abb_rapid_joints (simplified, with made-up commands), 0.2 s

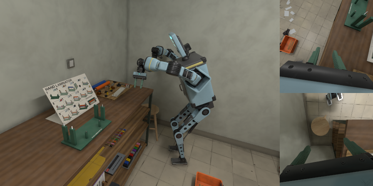R joints 153 70 -106 122 -69 99 -118, 386 -333 220, 1 1 -100, 17 99 1, 110. L joints 146 38 -115 91 88 -101 -60, 566 332 220, 12 49 -86, 97 -26 -1, 42. Torso joints 415. Base. Camera 567 1579 719, -2 -91 -41, -100 -1 5
T_ROB_R: MoveAbsJ [152.8,70.1,-105.7,122.3,-69.4,99.2,-117.9], v10, fine, tool0;
T_ROB_R: g_MoveTo 110.0;
T_ROB_L: MoveAbsJ [145.9,37.8,-115.3,90.9,87.8,-100.6,-59.6], v10, fine, tool0;
T_ROB_L: g_MoveTo 41.9;
Set_torso [415.5];
Set_base [0.0,0.0,0.0];

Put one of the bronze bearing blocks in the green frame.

T_ROB_R: MoveAbsJ [152.7,70.0,-105.7,122.2,-69.4,99.2,-118.0], v10, fine, tool0;
T_ROB_L: MoveAbsJ [141.3,36.3,-117.5,91.5,77.1,-90.2,-69.9], v300, fine, tool0;
